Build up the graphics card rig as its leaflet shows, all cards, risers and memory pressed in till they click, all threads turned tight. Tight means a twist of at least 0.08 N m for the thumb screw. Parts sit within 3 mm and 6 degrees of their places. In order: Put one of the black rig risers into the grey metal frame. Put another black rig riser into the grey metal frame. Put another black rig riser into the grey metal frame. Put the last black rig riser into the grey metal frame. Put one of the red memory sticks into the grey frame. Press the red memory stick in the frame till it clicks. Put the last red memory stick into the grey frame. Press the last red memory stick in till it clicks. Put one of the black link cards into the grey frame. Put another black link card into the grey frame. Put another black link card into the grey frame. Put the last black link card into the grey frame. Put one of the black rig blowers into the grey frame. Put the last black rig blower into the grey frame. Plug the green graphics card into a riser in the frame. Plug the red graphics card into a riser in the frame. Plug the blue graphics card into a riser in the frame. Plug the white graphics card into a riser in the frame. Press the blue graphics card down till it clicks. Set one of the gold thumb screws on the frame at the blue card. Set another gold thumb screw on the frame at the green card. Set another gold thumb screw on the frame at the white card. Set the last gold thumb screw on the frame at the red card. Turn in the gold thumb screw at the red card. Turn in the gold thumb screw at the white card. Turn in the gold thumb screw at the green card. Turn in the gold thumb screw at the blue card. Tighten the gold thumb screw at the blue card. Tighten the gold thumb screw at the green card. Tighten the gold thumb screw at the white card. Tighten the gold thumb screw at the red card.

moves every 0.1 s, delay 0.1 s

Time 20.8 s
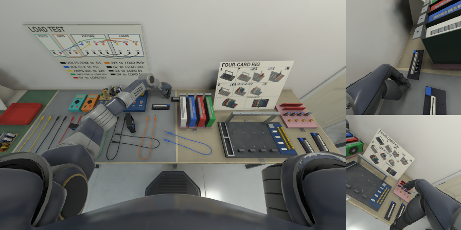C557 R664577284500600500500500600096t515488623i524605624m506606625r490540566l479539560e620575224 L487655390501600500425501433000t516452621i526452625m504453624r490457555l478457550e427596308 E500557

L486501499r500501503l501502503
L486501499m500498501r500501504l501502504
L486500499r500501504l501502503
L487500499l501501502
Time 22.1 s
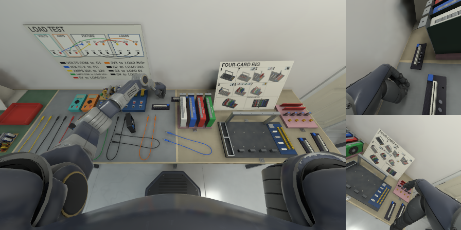C557 R664577284500600500500500600096t515488623i524605624m506606625r490540566l479539560e620575224 L479654390501600500430500429000t515460622i525448626m504448626r490459561l479460555e423597305 E500557

L519486498500483500500t500509501i499488500r500500502l500501502
L519485498500483500500i499494499m501496499r500500502
L519486498500482500500i499498499r500500502e510492508
L519486497500482500500m501501499r500500502l500499501
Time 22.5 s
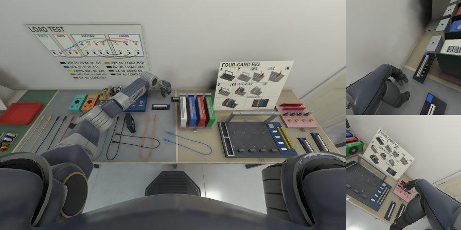C557 R664577284500600500500500600096t515488623i524605624m506606625r490540566l479539560e620575224 L488649390500600500450500413024t515473623i525434626m505433626r490459564l479462558e424596307 E500557

L518487497500482500500t500500501
L518491498500482500500t500499501i499501500r500501501
L519497498500483500500m501501500r500501501
L519506498500483500500
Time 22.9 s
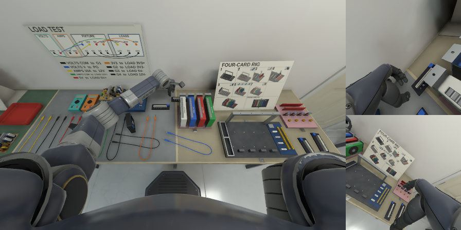C557 R664578284500600500500500600096t515488623i524605624m506606625r490540566l479539560e620575224 L495644389500600500473500404024t515473624i524434626m506434625r490459565l478461559e431593310 E500557

L515514498500485500500
L509520498500491500500
L503517498500496500500
L500508498
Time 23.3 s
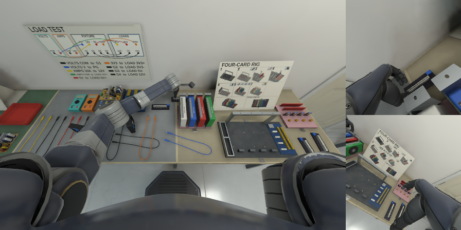C557 R664578284500600500500500600096t515488623i524605624m506606625r490540566l479539560e619575224 L503649389500600500496500400022t515472624i524435626m507435625r490460566l478461559e441594311 E500557

L499501499
hold
hold
L499503499
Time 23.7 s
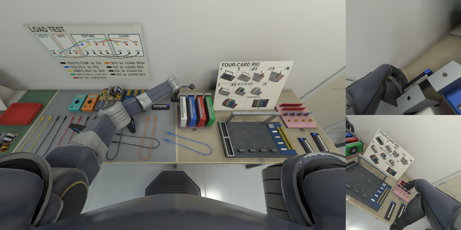C557 R664578284500600500500500600096t515488623i524605624m506606625r490540566l479539560e620575224 L503652389500600500497500400022t515472624i524435626m507435625r490460566l478461559e442595311 E500557

L499507499501499500500
L499509499
L499508498e502499501
hold
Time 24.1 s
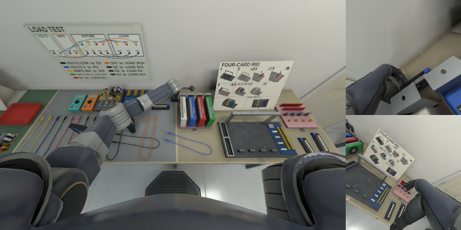C557 R664578284500600500500500600096t515488623i524605624m506606625r490540566l479539560e620575224 L503655389500600500498500400022t515472624i524435626m507435625r490460566l478461559e443596310 E500557

hold
hold
Lt500496500i500505500m500505500
Lt500495500i500506500
Li500506500m500506500
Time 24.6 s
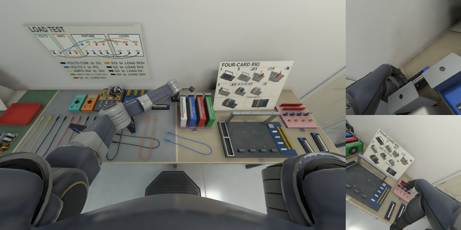C557 R664578284500600500500500600096t515488623i524605624m506606625r490540566l479539560e620575224 L503656388500600500498500400018t515470624i524437626m507437626r490460566l478461559e442595310 E500557

Lt500496500i500507500m500506500
Lt500496500i500506500m500506500
L499500499t500496500i500507499m500506499
L499500499t500498499i500503499m500501499
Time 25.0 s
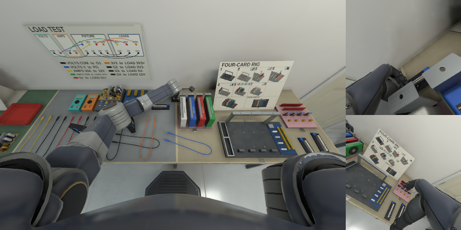C557 R664578284500600500500500600096t515488623i524605624m506606625r490540566l479539560e620575224 L503655389500600500498500400009t515467625i524444626m507444626r490460566l478461559e442595311 E500557

Lt501493497i499504498m499502498r500500499
Lt502488496i499504498m499503498r500500497l501500497
Lt501487496i499505498m499505498
Lt501491498i499503499m500503499r500500497
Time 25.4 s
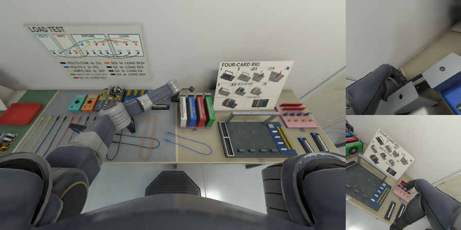C557 R664578284500600500500500600096t515488623i524605624m506606625r490540566l479539560e620575224 L503656388500600500498500400006t515466624i524446625m506444625r490460564l479461558e442595310 E500557

Lt501492498r500500497l501499498
Ll501499498
Lr500500497l500499498
hold
L498499499r500499497l500500498
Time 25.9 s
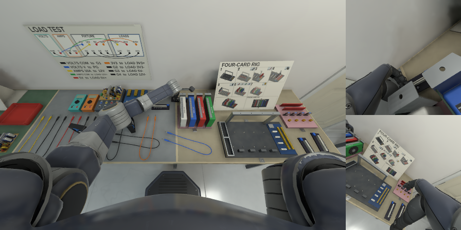C557 R664578284500600500500500600096t515488623i524605624m506606625r490540566l479539560e620575224 L503656388500600500498500400006t515466624i524445625m506444625r490460560l479460554e442595311 E500557

L490499499
L482499499
L477499499r500499498l500499499
L475499499
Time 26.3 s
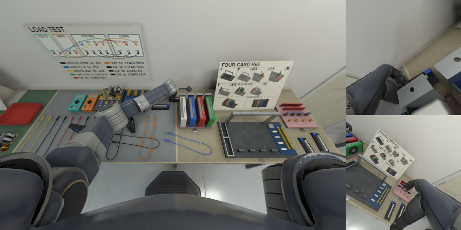C557 R663578284500600500500500600096t515488623i524605624m506606625r490540566l479539560e620575224 L498656389500600501498501400006t515466624i524445625m506445625r490459558l479460553e439596310 E500557

L474499499
L475499499t500491498r499499499l500499499
L475499499
L475499499e483501495
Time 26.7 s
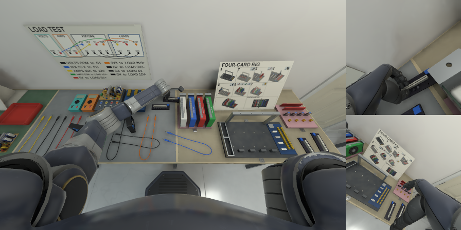C557 R664578284500600500500500600096t515488623i524605624m506606625r490540566l479539560e620575224 L487656389500600501498501400006t515466624i524445625m506444625r490458556l478458551e431599307 E500557

L476500499e484500495
L480499500
L488499499
hold
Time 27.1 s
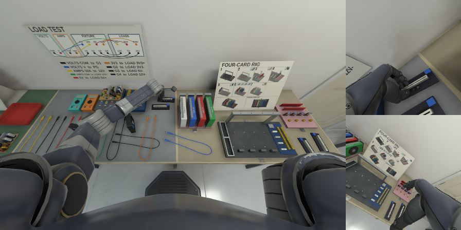C557 R664577284500600500500500600096t515488623i524605624m506606625r490540566l479539560e620575224 L478655389500600501498501400006t515466625i524445626m506444625r490458556l478458551e424599304 E500557

L499500499
Lt500491497i499504499r500499499
hold
hold
R487503506t500508501i500489501m500492500 L499499499t500495498i500502499m500502499
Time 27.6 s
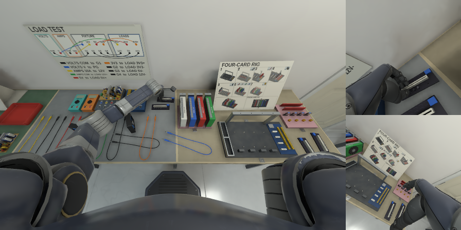C557 R664578284500600500500500600096t515488623i524605624m506606625r490540566l479539560e620575224 L478656389500600500498500400006t515466625i524445626m506444625r490457556l478458551e423599304 E500557

R474507514t500512501i500485501m500488500 L499498499t500500501i500500499m500501500r500501500
R465509519500501500500t500512501i500487500m500488500 Lt500501500i500498500m500498500
R460510521t500512500i500489500m500488500 L499496499t500503500i500497500m500497500
R457512523t500513500i500488500m500488500e493520504 L498489498500501500500t500504499i500495500m500495500
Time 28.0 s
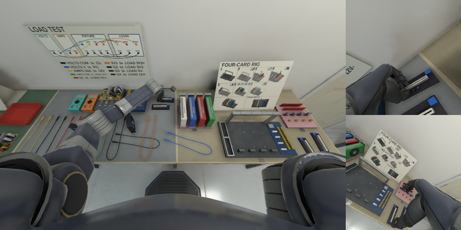C557 R654581289500600500501500600080t515499624i524591625m506596625r490540566l479539560e618582225 L478655389500600500498500400007t515467625i524445625m506444625r490458556l478458551e423599304 E500557

R456513525t500513500i500487500m500488500e493519505 L496481495500502500500t500506500i500490500m500492500r500500503l500501501
R455513525t500512500i500488500m501488500e494518509 L490478487500507500500t500504500i500492500r500501503l501503503
R454512525500501500500t500511500i500488500m501488500e495517511 L482478479500512500500t500502500m500495500r500501507l500501504
R454512525t500510500i500488500m500488500e495515512 L477481473500515499500l501502504
